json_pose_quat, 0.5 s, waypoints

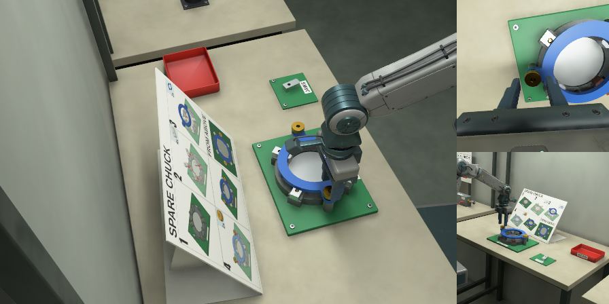R 574 158 99, 0 0 -100, 13 -99 0, 42. Base. Camera 781 741 938, 0 -64 -77, -100 8 -6
{"arm": {"position": [0.574, 0.158, 0.099], "rotation": [0.000, -0.998, -0.067, 0.000], "gripper": 0.042}, "base": [0.000, 0.000, 0.000]}

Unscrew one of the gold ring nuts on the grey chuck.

{"arm": {"position": [0.574, 0.158, 0.078], "rotation": [0.000, -0.998, -0.068, 0.000]}}
